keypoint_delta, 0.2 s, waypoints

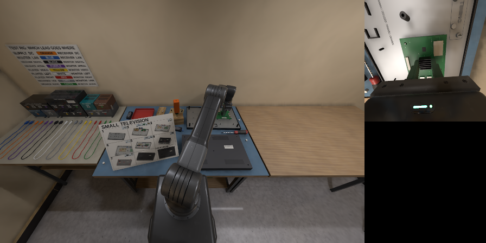R 362 710 809, 0 100 1, 2 -1 100, 30. Base. Head 0 45. Camera 757, 0 71 71, 100 0 0

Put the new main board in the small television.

R500507500501500530499501470 B500500500
